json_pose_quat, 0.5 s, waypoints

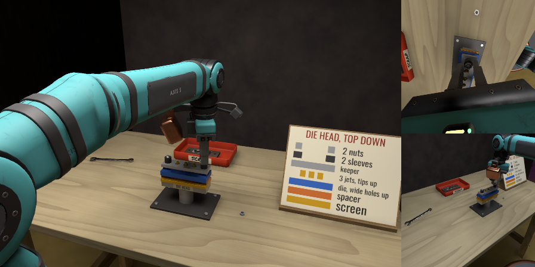R 447 -245 160, 2 -1 -100, -100 4 -2, 22. Base. Camera -254 -149 519, 92 -11 -38, -12 -99 0
{"arm": {"position": [0.447, -0.245, 0.160], "rotation": [0.003, -0.694, 0.720, -0.008], "gripper": 0.022}, "base": [0.000, 0.000, 0.000]}

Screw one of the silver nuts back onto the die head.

{"arm": {"rotation": [0.003, -0.686, 0.728, -0.007], "gripper": 0.000}}
